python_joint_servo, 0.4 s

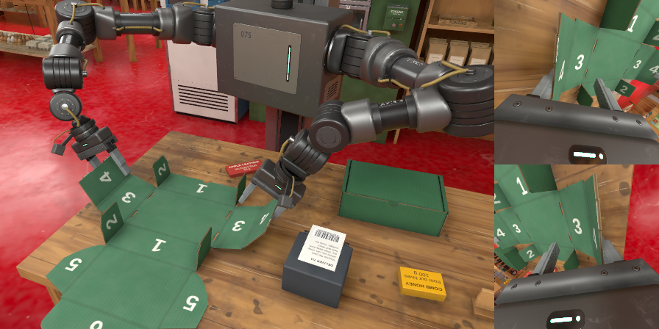R joints 100 39 -114 92 -51 30 -44, 545 -205 80, -12 49 -86, 21 -84 -50, 70. L joints 103 49 -116 127 -42 -2 -3, 451 182 81, 12 -49 -86, 20 -84 50, 70. Torso joints 671. Base. Camera 1038 536 665, -69 -45 -56, -55 83 1
right.servo_j([1.748, 0.678, -1.989, 1.609, -0.888, 0.520, -0.768])
right.gripper.move(0.070)
left.servo_j([1.792, 0.857, -2.028, 2.209, -0.726, -0.037, -0.046])
left.gripper.move(0.070)
torso.move(0.671)
base.move(0.000, 0.000, 0.000)

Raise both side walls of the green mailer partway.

right.servo_j([1.855, 0.580, -1.941, 1.728, -0.932, 0.464, -0.553])
right.gripper.move(0.055)
left.servo_j([1.924, 0.644, -1.977, 2.175, -0.806, 0.039, 0.200])
left.gripper.move(0.055)
